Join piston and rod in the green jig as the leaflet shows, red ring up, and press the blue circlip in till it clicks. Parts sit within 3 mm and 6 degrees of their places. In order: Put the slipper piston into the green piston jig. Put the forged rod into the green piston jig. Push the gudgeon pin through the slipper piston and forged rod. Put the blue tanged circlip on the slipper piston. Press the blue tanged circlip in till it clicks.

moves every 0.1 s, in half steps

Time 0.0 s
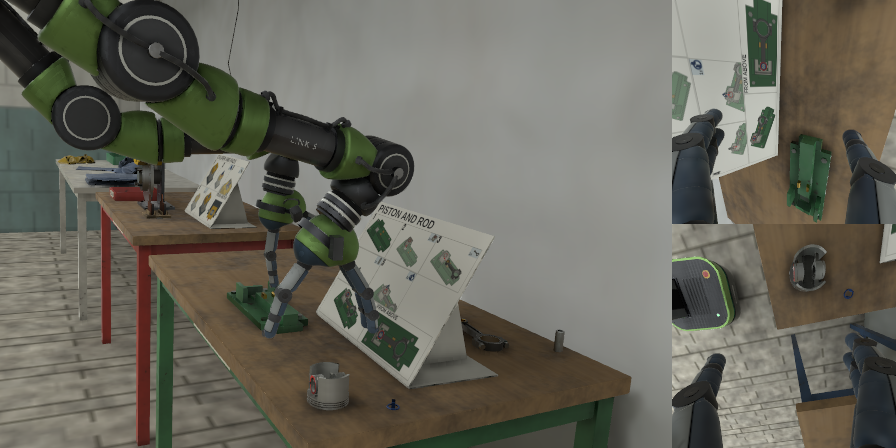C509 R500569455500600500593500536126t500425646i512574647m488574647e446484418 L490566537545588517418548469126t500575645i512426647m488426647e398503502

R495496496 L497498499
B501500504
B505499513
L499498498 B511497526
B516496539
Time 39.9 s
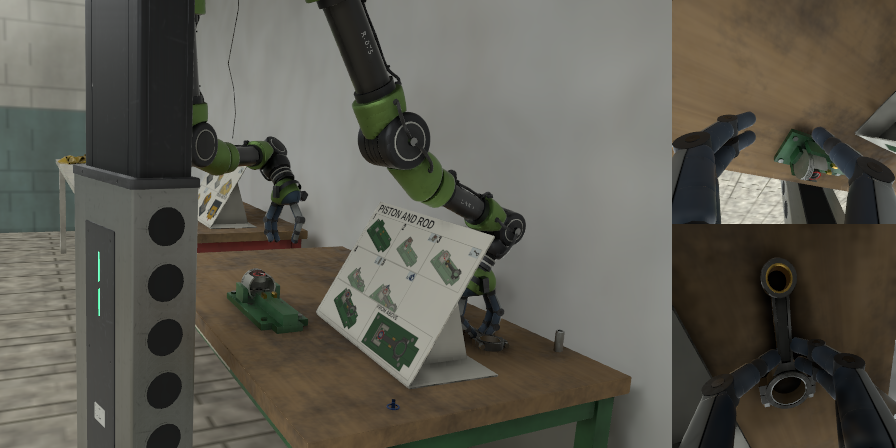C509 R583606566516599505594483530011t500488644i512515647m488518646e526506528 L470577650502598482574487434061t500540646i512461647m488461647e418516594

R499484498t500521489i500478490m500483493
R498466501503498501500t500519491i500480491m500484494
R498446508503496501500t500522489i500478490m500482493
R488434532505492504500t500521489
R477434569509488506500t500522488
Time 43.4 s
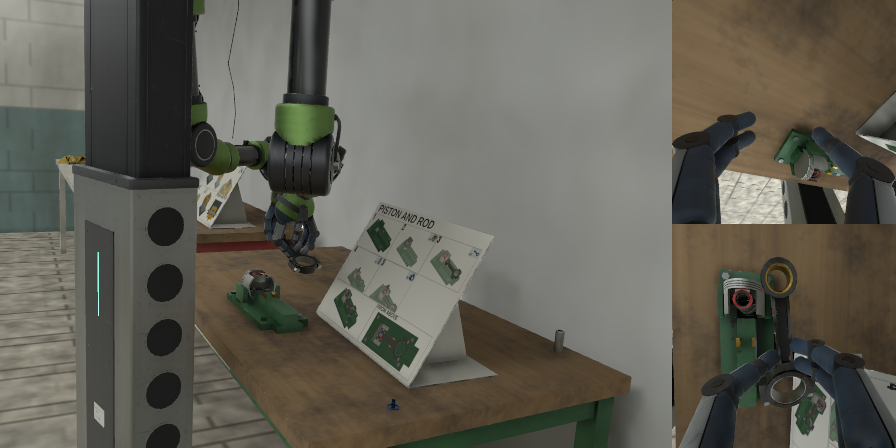C509 R479575590502594534583479552011t500488644i512514647m488518646e488516495 L470577650502598482574487434061t500540646i512461647m488461647e418516595

R448580419464520486500
R457572433461520485500
R470554452464518486500
R481534472473514489500
R488516486484508494500
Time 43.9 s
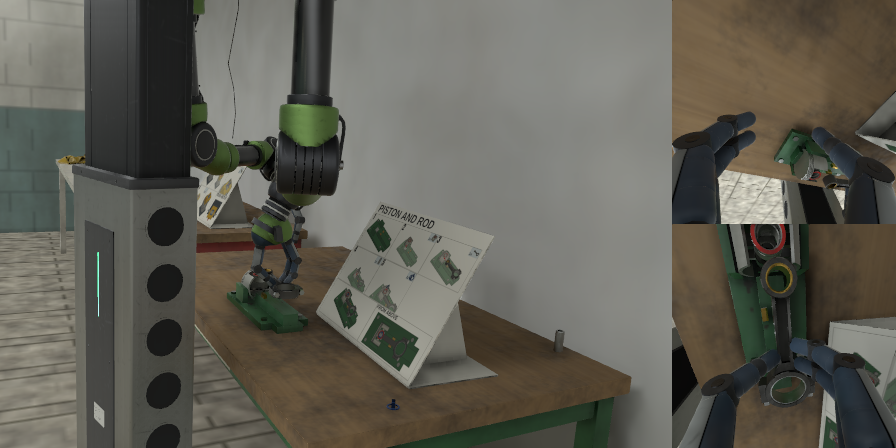C509 R473588579515598510587482545011t500488644i512514647m488518646e490516496 L470577650502598482574487434061t500540646i512461647m488461647e418516595

hold
R498500497
hold
hold
hold
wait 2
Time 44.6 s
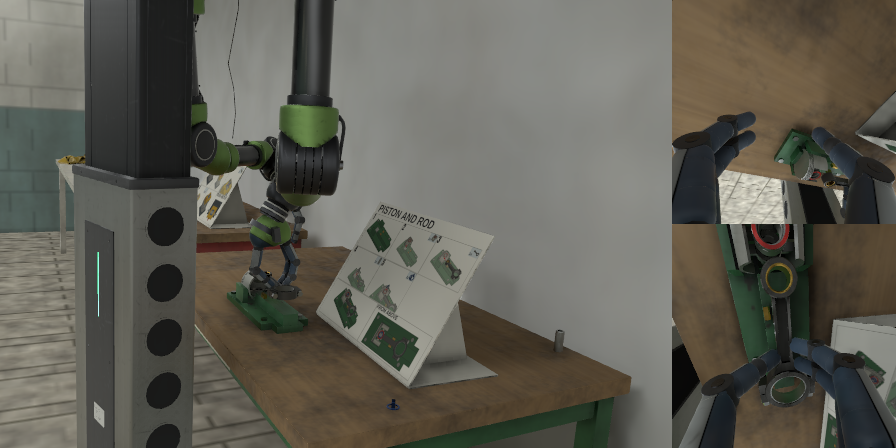C509 R472589578515599508588483545011t500488644i512514647m488518646e489516497 L470577650502598482574487434061t500540646i512461647m488461647e418516595

Rt500525487i500473486
hold
R499496496
hold
hold
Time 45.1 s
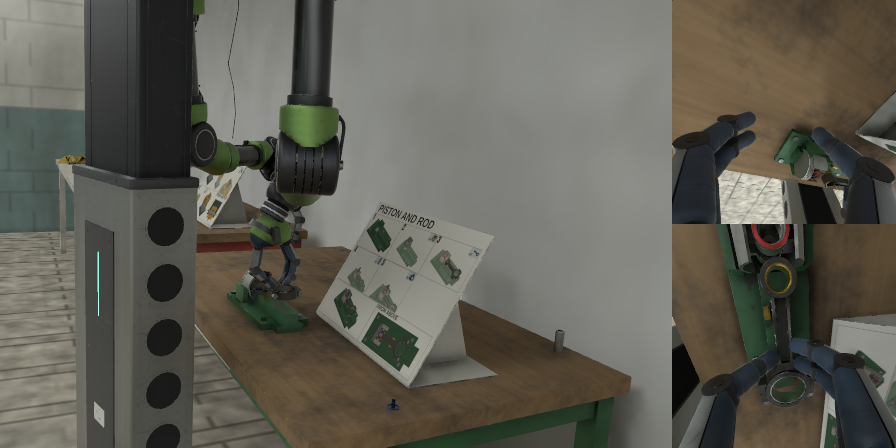C509 R472589578515599508588483545011t500487644i512514646m488518646e489516497 L470577650502598482574487434061t500540646i512461647m488461647e418516595

hold
R498512501496500501500
R497524502493500500500
R496530505493500500500
R497526502
R497520499
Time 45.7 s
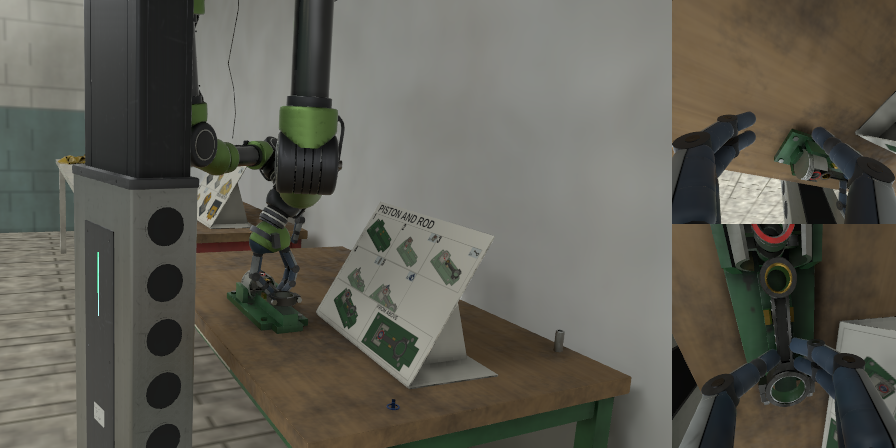C509 R472593579515599505588485545011t500487644i512514646m488518646e489517501 L470577650502598482574487434061t500540646i512461647m488461647e418516595

R499516498
R499510498
hold
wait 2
R501500497t500519491i500480491m500484494
Rt500507497i500493497m500494498
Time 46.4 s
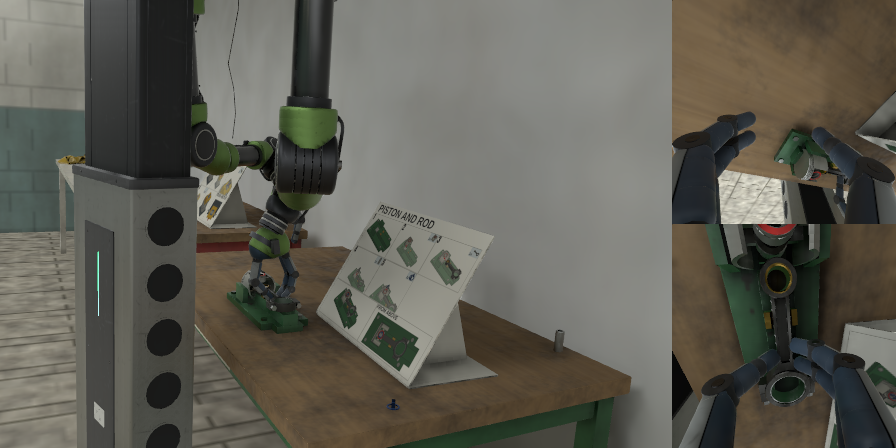C509 R472596579515599505588485545012t500487644i512514646m488518646e489517501 L470577650502598482574487434061t500540646i512461647m488461647e418516595

Rt500499500i500501500m500501500
R499498498t500498500i500502500m500502500
Rt500497500i500503500m500503500
Rt500497500i500504500m500504500
Rt500486500i500512500m500512500
Rt500479501i500520500m500520501
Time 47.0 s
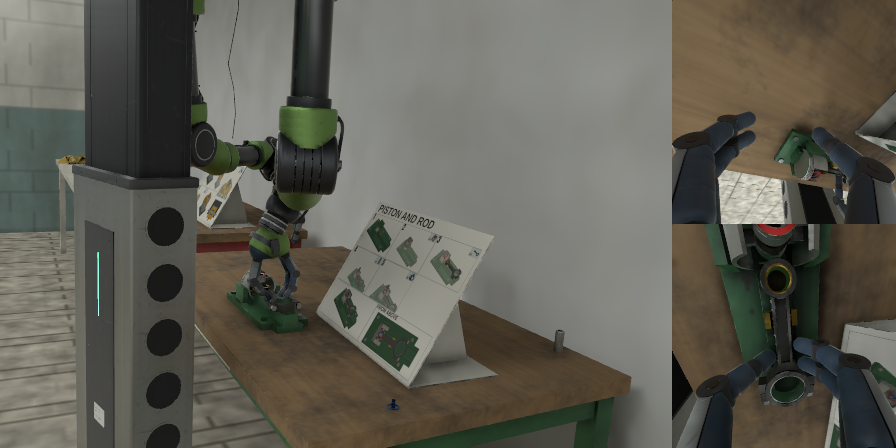C509 R472596579515599504588485545025t500480645i512521647m488524646e489517501 L470577650502598482574487434061t500540646i512461647m488461647e418516595

Rt500473501i500525500m500525501
Rt500479500i500520500m500519500
Rm500509499
hold
R501500494499500503500
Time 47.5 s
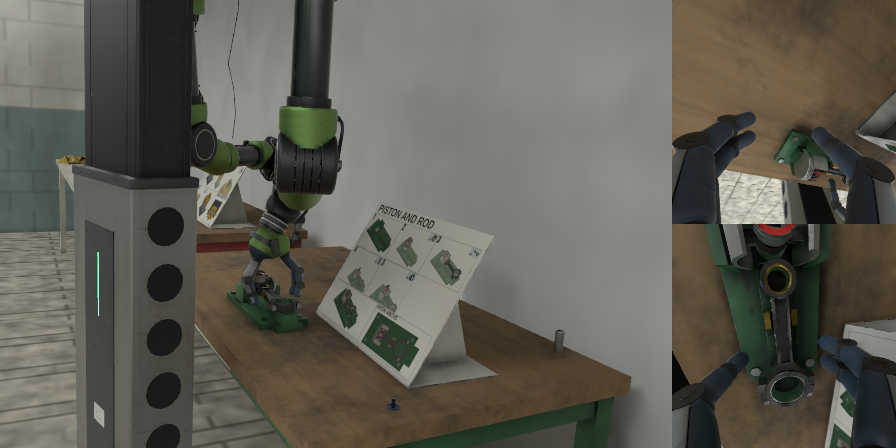C509 R472596579515599504588485545078t500452645i512546647m488548647e489517501 L470577650502598482574487434061t500540646i512461647m488461647e418516595

R508500483497500507500
R516500470496500512500
R521500459496500515500
R525502454495502518500
R524502457494502516500
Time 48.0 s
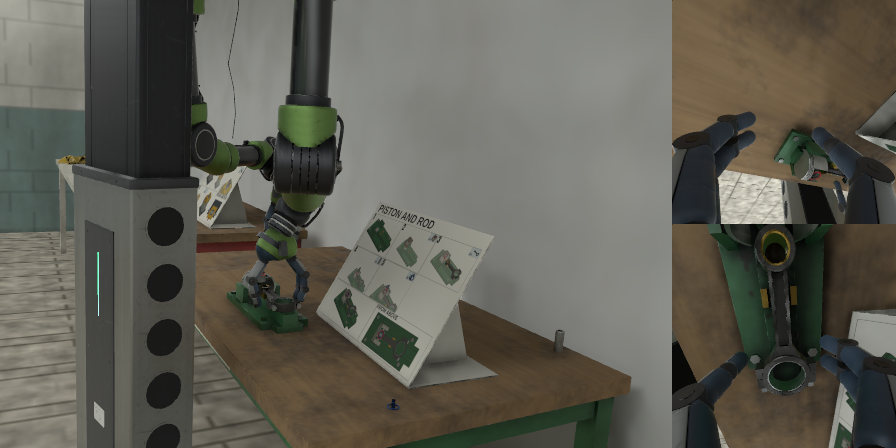C509 R475596573507600502589493546078t500452645i512547647m488548646e489516497 L470577650502598482574487434061t500540646i512461647m488461647e418516595

R520502465495502513500
R512500478
R504500488
R501500494501500502500
hold
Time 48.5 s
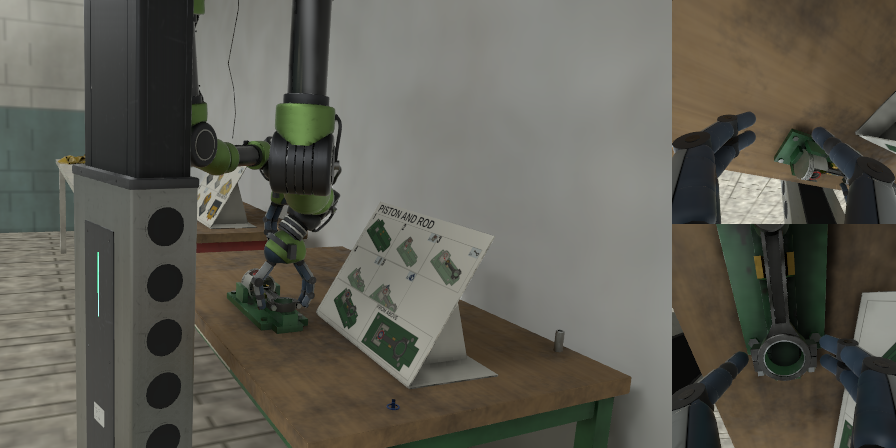C509 R477596569500600500589500545078t500452645i512547647m488548646e488516494 L470577650502598482574487434061t500540646i512461647m488461647e418516595

hold
hold
Rt500509500i500492500m500491500
Rt500512500i500489500m500488500
Rt500512500i500489500m500488500
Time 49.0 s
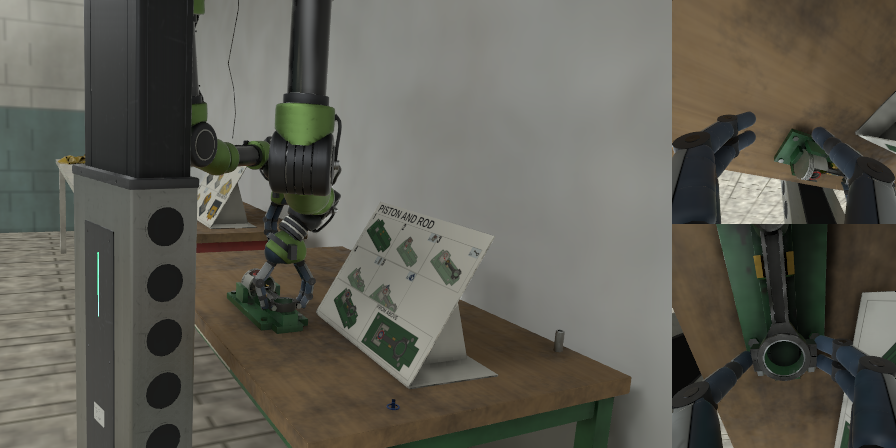C509 R477596569500600500589500545065t500459645i512541647m488541646e488516494 L470577650502598482574487434061t500540646i512461647m488461647e418516595

Rt500502500i500499500m500498500
Rt500510499i500493499m500493500
Rt500519497i500487498m500486499
Rt500522495i500483497m500483497
Rt500524495i500481497m500481497
R496498505
R491498516500498500500
R486498529m500481497
R482498534
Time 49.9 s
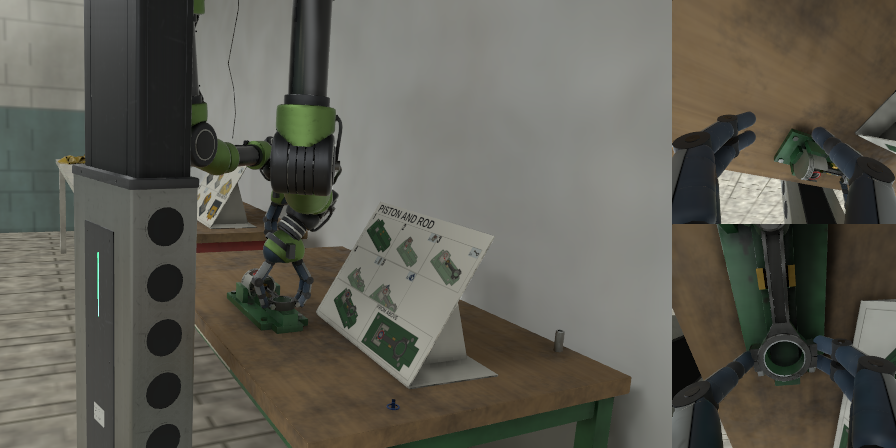C509 R476597572500600500589500546062t500461645i512540647m488540647e488516496 L470577650502598482574487434061t500540646i512461647m488461647e418516595

R481498532
R485498524
R488498518
R492498513
R494498509
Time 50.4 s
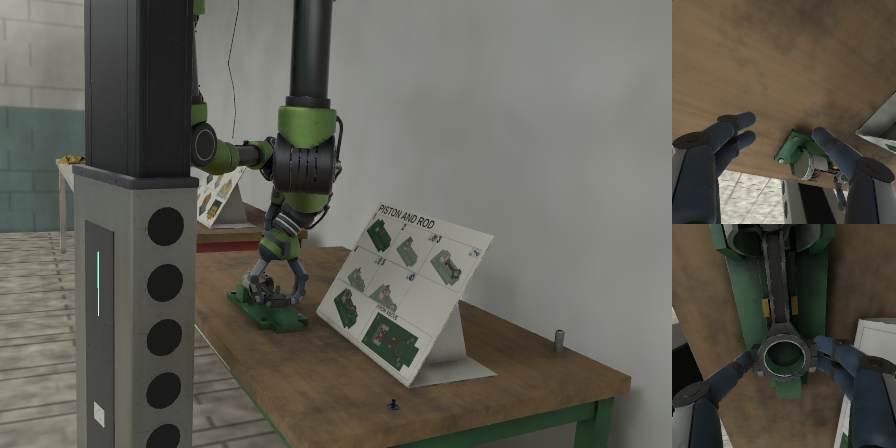C509 R473596577500600500589500546062t500461645i512540647m488540647e488517501 L470577650502598482574487434061t500540646i512461647m488461647e418516595

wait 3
Rt500512498i500490499m500490499
Rt500501500i500500501m500500501
Rt500499500i500501500m500501500
Rt500498500i500503500m500503500
Rt500497500i500503500m500503500
Rt500493500i500506500m500506500
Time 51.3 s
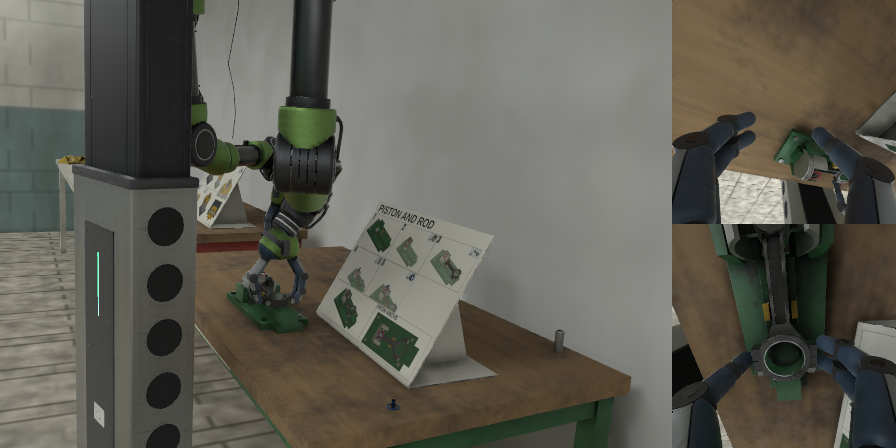C509 R473596577500600500589500546069t500457645i512544647m488544647e488517502 L470577650502598482574487434061t500540646i512461647m488461647e418516595

R499500498i500503499m500504499
Rt500496500
Rt500499500
hold
R501494497
R501486497
R501476497
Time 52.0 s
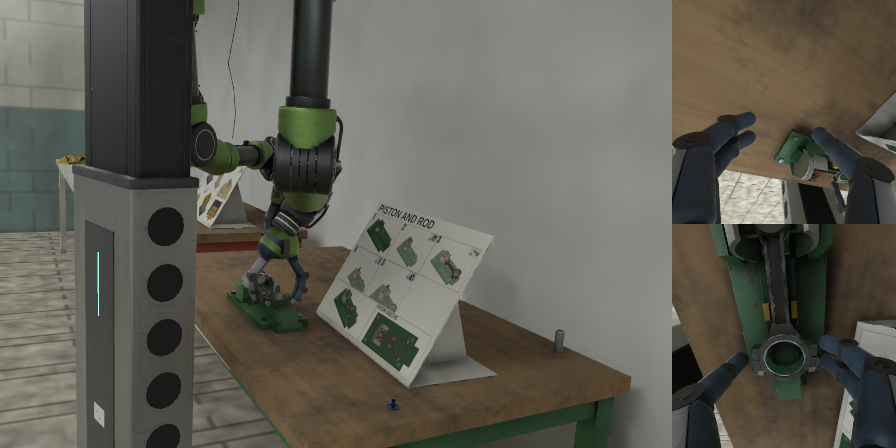C509 R473596577500600500589500546077t500452645i512546646m488547646e488517502 L470577650502598482574487434061t500540646i512461647m488461647e418516595

R499468498
R499464498
R499462498
R499468498
hold
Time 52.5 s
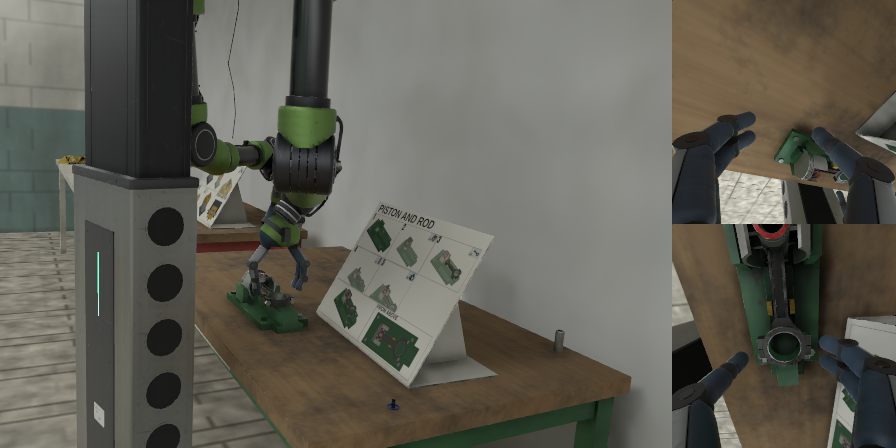C509 R473589577500600500589500546077t500452645i512546646m488547646e488517500 L470577650502598482574487434061t500540646i512461647m488461647e418516595

R499490498
hold
hold
hold
R505484514496516501500t500505500i500495500m500495500
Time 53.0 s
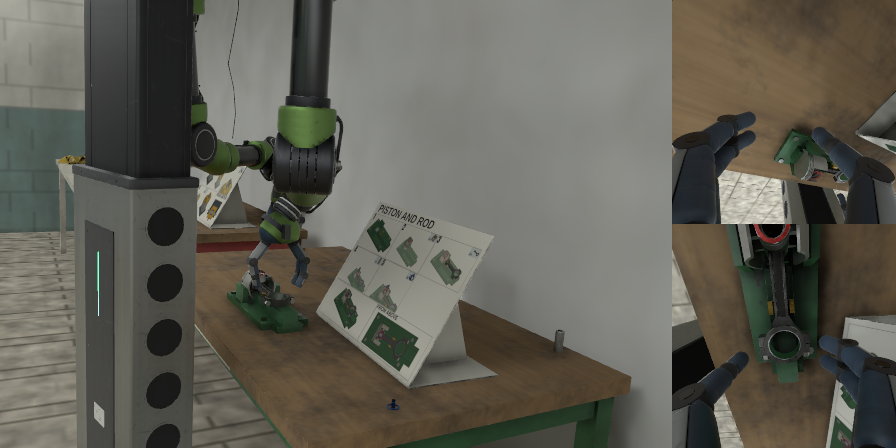C509 R473588577500600500589500545077t500452645i512546646m488547646e488517500 L470577650502598482574487434061t500540646i512461647m488461647e418516595

R512470533492530498500t500512500i500488500m500487500
R524458561492542498500t500512500i500487500
R536458582491548497500t500512500i500488500m500488500
R548462600492548496500t500512500i500488500m500488500
R559468612492548496500t500511500i500489500m500489500
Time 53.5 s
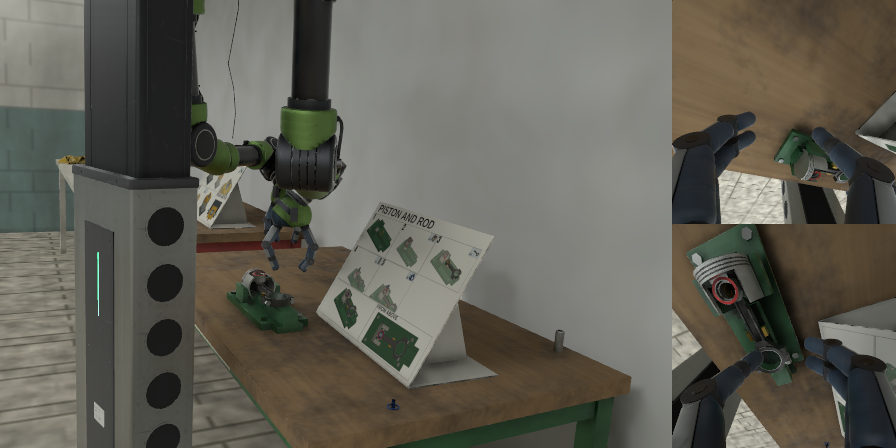C509 R480580592501600493599500517041t500470645i512528646m488529646e489517511 L470577650502598482574487434061t500540646i512461647m488461647e418516595

R569472617494546494500t500505499i500496500m500497500
R577476617495546496500t500502500i500498500m500498500
R587478610495544496500t500504500i500498500m500498500
R598482603495544496500t500512497i500491498m500491498
R611486589497546495500t500502500i500499500m500499500
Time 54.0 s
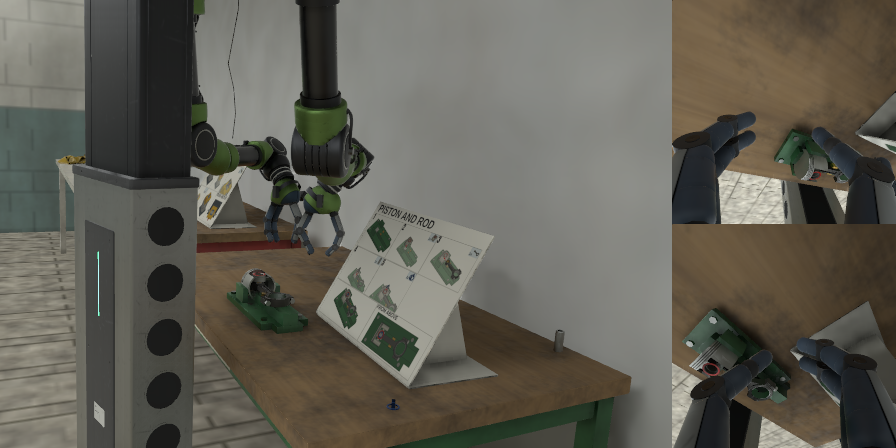C509 R497576616500599488599498484023t500481644i512521646m488522645e494512534 L470577650502598482574487434061t500540646i512461647m488461647e418516595

R621488575497546495500t500508498i500493499m500493499
R631492554497548495500t500495502i500503501m500502501
R636496534497548495500
R641500509498548497500m500503501
R642504489499548496500
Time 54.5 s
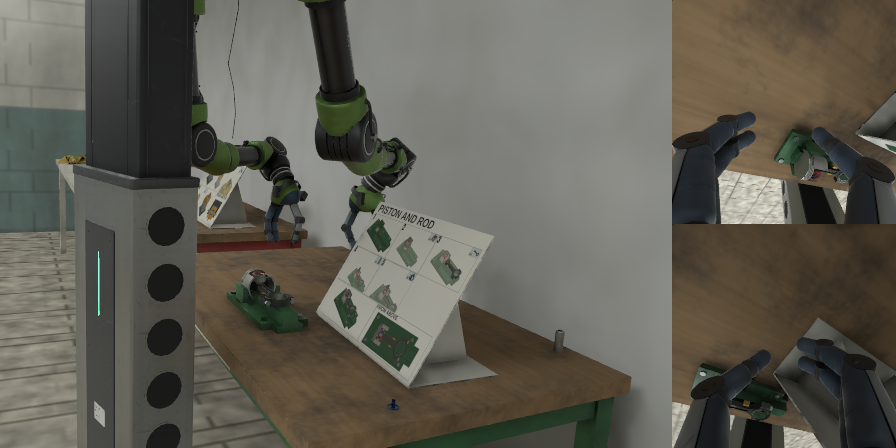C509 R524575625498599485587495452029t500477646i512522646m488523646e505506546 L470577650502598482574487434061t500540646i512461647m488461647e418516594

R640506468499546496500
R637506456499546496500
R633508444498544497500
R631508436499544496500
R627510427498544494500
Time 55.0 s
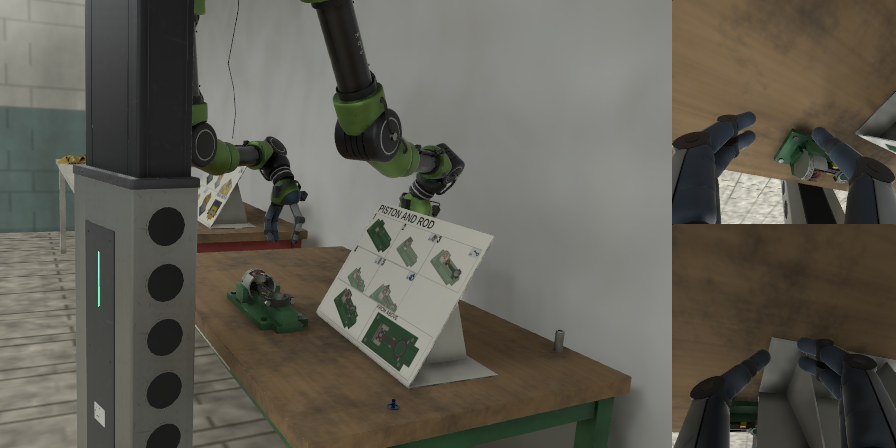C509 R553577616495599485567493426029t500476646i512523646m488523646e516504543 L470577650502598482574487434061t500540646i512461647m488461647e418516594

R623510422498544494500
R620508417499544496500
R616508415499544496500
R613508410501542494500
R610510406500544493500
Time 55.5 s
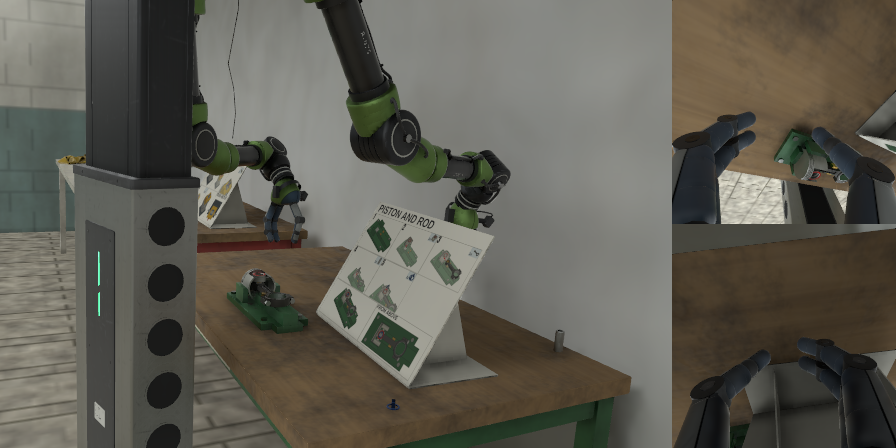C509 R577579599493599487541491409029t500476646i512523646m488523646e523505536 L470577650502598482574487434061t500540646i512461647m488461647e418516594

R608510403500544493500
R607510401500546493500
R604510401500546493500
R602510400500548493500
R598510402500548493500
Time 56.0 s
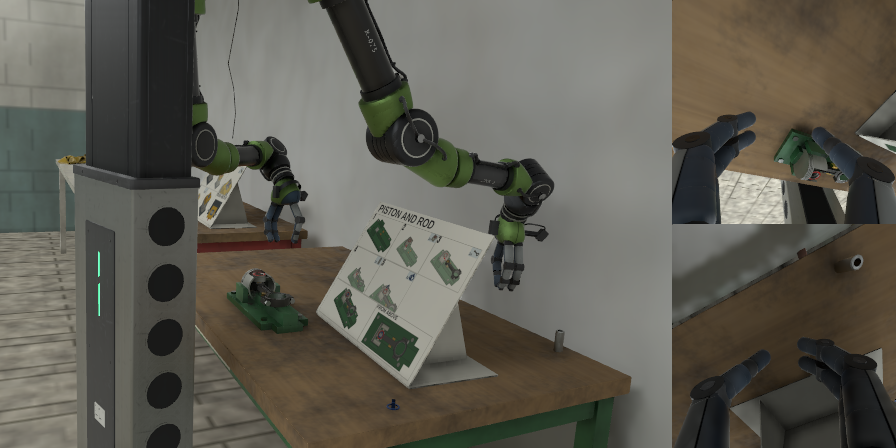C509 R600582579493599489508490401029t500476646i512523646m488523646e530504528 L470577650502598482574487434061t500540646i512461647m488461647e418516594

R593512406500548493500
R585514411502548492500
R577518417502550492500
R566520429502550492500
R555524439500550493500
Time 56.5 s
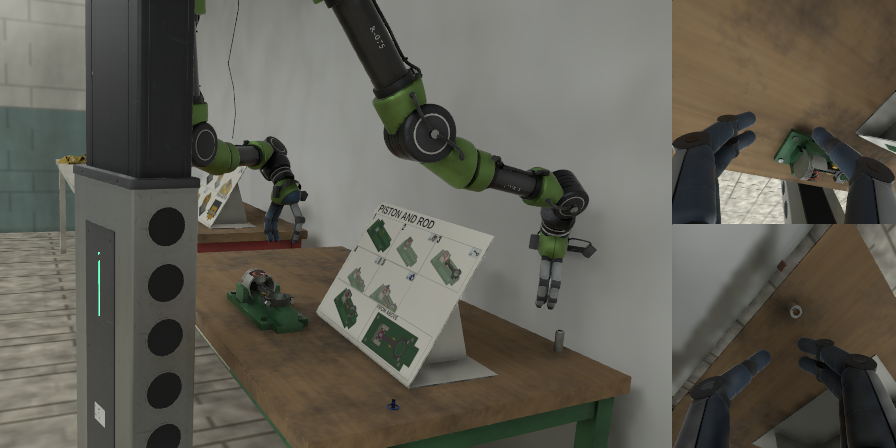C509 R617586562495600493472491404029t500476646i512523646m488523646e536502522 L470577650502598482574487434061t500540646i512461647m488461647e418516594

R542528452501550494500
R533530463503548493500
R522524475503538493500
R512518485501526494500
hold
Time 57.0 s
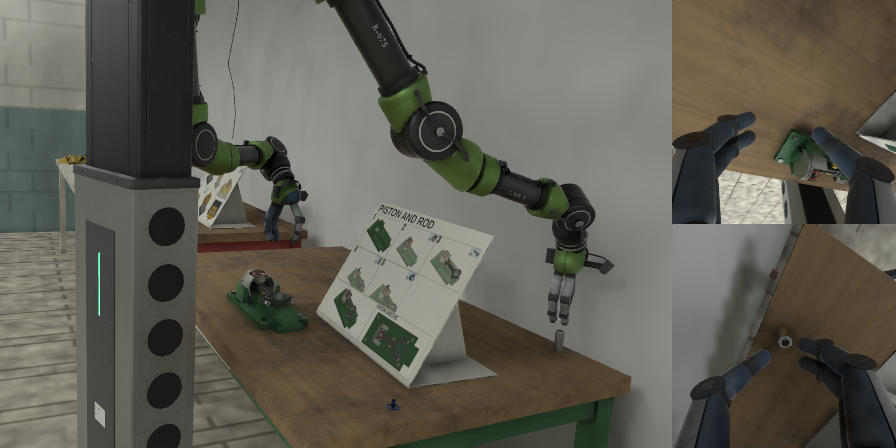C509 R623591556496600495447494416029t500476646i512523646m488523646e539501520 L470577650502598482574487434061t500540646i512461647m488461647e418516594

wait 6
R497496499
hold
hold
hold
R497516499
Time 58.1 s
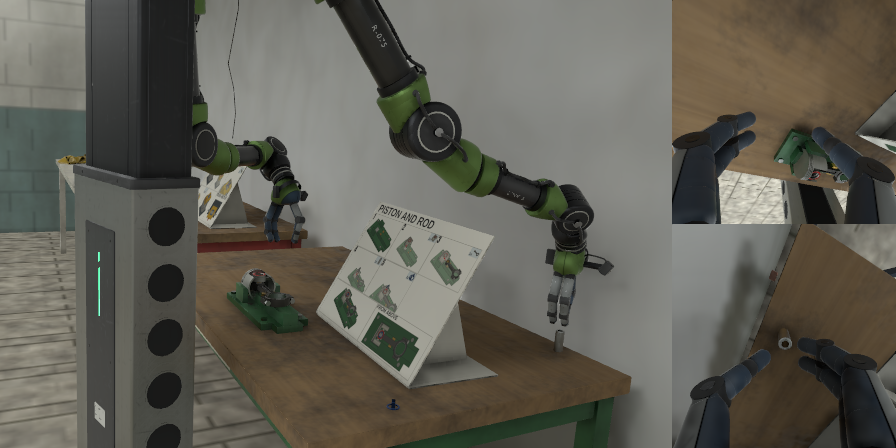C509 R623591555497600495446494416029t500476646i512523646m488523646e539501520 L470577650502598482574487434061t500540646i512461647m488461647e418516594

R499534498
R499542498
R499538498
R499524498
hold
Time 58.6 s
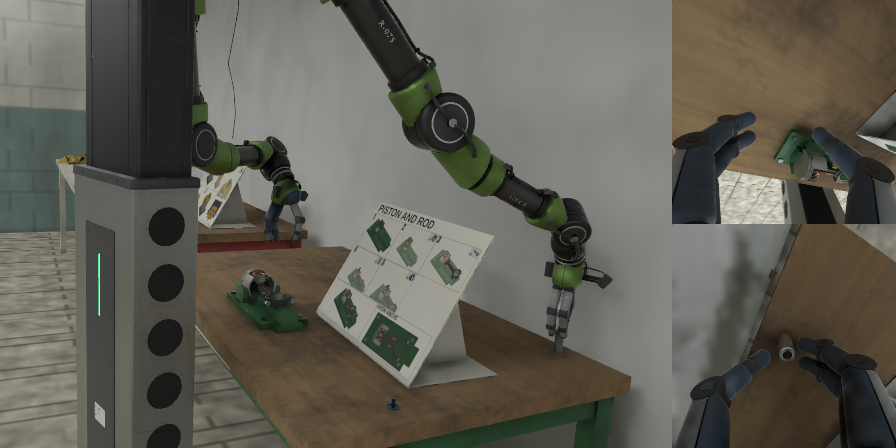C509 R623598555496600495446494416029t500476646i512523646m488523646e545496522 L470577650502598482574487434061t500540646i512461647m488461647e418516594

R496502498
hold
hold
hold
Rt500505500i500496500m500496500
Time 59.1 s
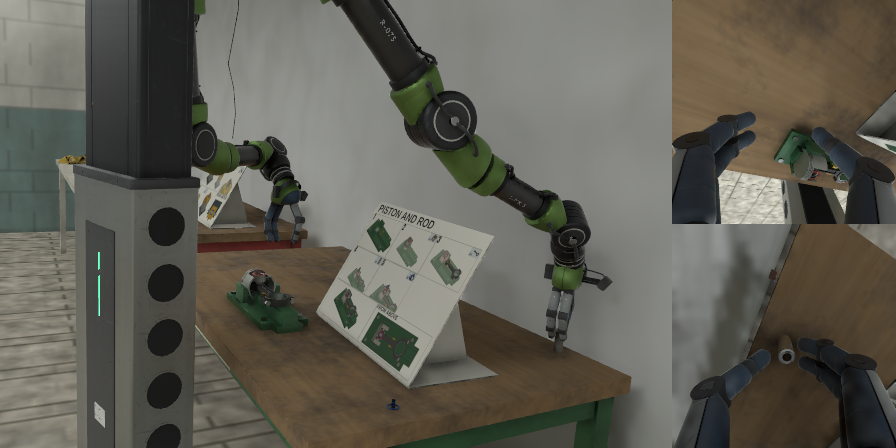C509 R623599555497600495446494416029t500477646i512523646m488523646e545496522 L470577650502598482574487434061t500540646i512461647m488461647e418516594

hold
Rt500506500i500495500m500495500
Rt500506500i500495500m500495500
Rt500506500i500496500m500496500
Rt500506500i500495500m500495500
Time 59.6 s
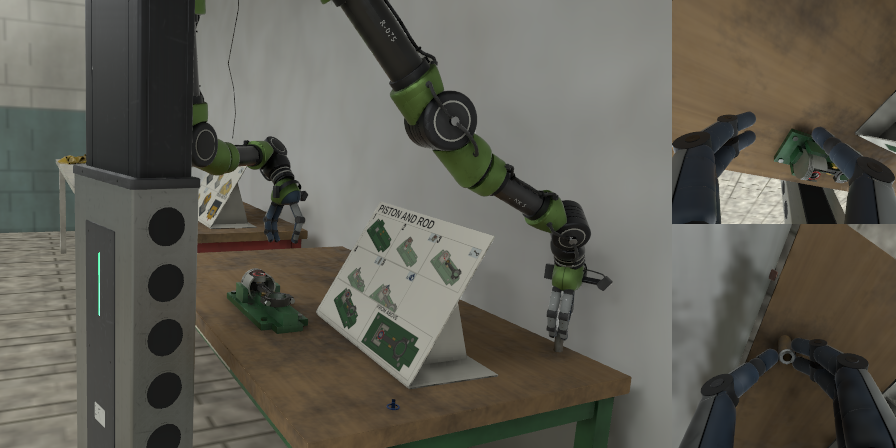C509 R623599555497600495446494416013t500486646i512516646m488516646e545496522 L470577650502598482574487434061t500540646i512461647m488461647e418516594

Rt500506500i500495500m500495500
Rt500501500i500500501m500495500
Rt500503498i500498499m500499499
Rt500508496i500494497m500496498
Rt500513494i500491496m500493497
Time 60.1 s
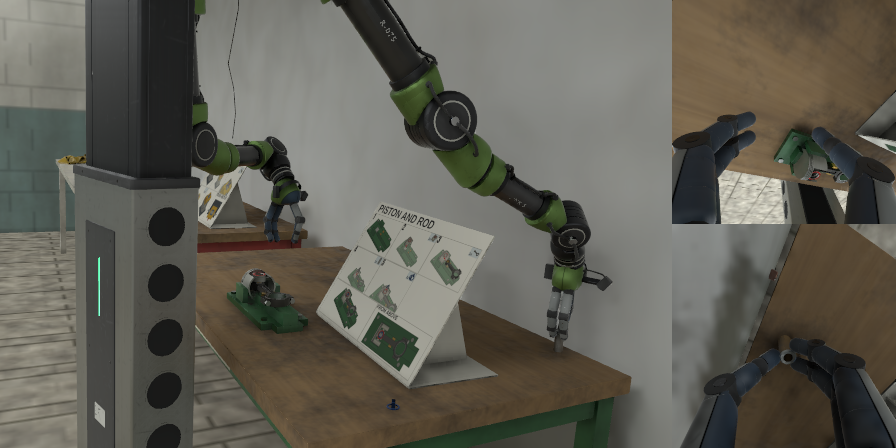C509 R623599555497600495446494416008t500488645i512514646m488514646e545496522 L470577650502598482574487434061t500540646i512461647m488461647e418516594

Rt500509496i500493497m500494497
R497494499t500508497
R497488499i500492497
R497478499m500494498
R496462501500498500500
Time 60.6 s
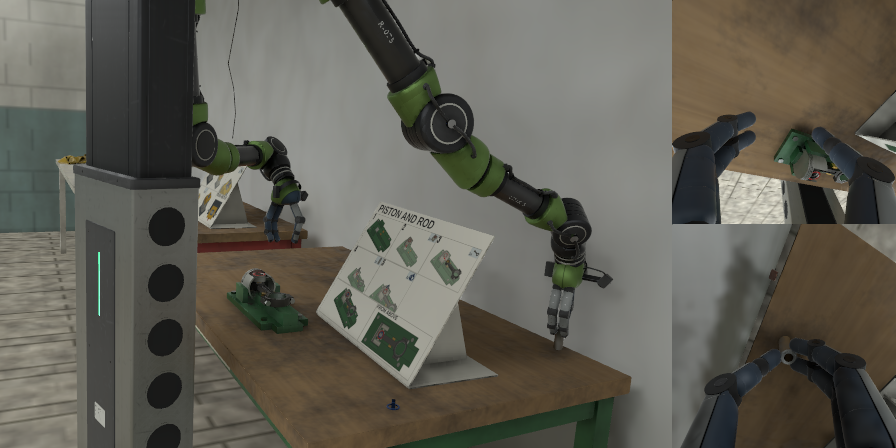C509 R623597555497600495446494416008t500489645i512514646m488513646e544497521 L470577650502598482574487434061t500540646i512461647m488461647e418516594

R493446504500494500500
R481436518497480499500
R464434536496466501500
R442440561494458502500
R425446582494456502500t500510496i500491497m500493498
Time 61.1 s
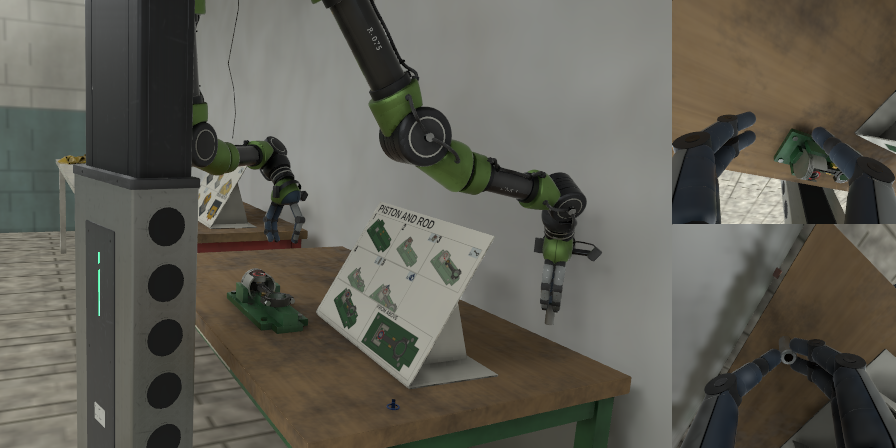C509 R618586560498600493459492409008t500489645i512514646m488513646e534503521 L470577650502598482574487434061t500540646i512461647m488461647e418516594

R412456595494456502500t500511495i500490496m500492497
R403464599496460501500m500491497
R398472600497462502500i500489496
R397478598497466502500
R397482598498466501500
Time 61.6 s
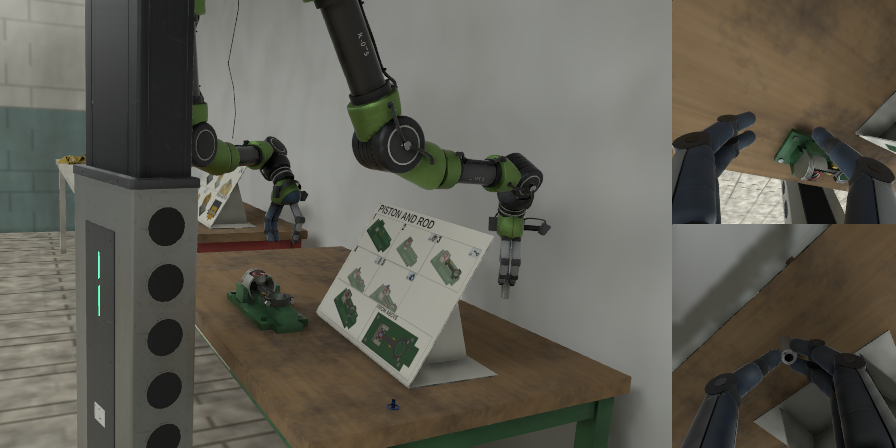C509 R597579583500599488489488401007t500490645i512514646m488513646e524507526 L470577650502598482574487434061t500540646i512461647m488461647e418516594

R395486598499468503500
R391488595499470503500
R390488594499470503500
R387490590498470501500
R385492587498470501500
